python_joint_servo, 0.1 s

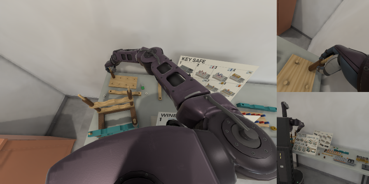R joints 77 1 -114 41 119 -29 -29, 611 78 87, 0 0 -100, 56 83 0, 17, tips 13 25 104, 20 56 105, 5 54 104, -8 34 52, -17 33 47. Torso joints 729. Base. Camera 113 -16 650, 44 -10 -89, -23 -97 0
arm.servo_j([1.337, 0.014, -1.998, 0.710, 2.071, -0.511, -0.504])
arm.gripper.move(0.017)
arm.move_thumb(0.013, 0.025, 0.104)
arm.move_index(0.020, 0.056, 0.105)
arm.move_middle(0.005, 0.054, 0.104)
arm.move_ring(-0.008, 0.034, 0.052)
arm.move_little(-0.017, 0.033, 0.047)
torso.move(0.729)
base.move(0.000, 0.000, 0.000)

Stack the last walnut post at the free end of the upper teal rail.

arm.gripper.move(0.003)
arm.move_thumb(0.014, 0.036, 0.101)
arm.move_index(0.019, 0.049, 0.104)
arm.move_middle(0.005, 0.049, 0.102)
arm.move_ring(-0.008, 0.034, 0.051)
arm.move_little(-0.017, 0.033, 0.045)
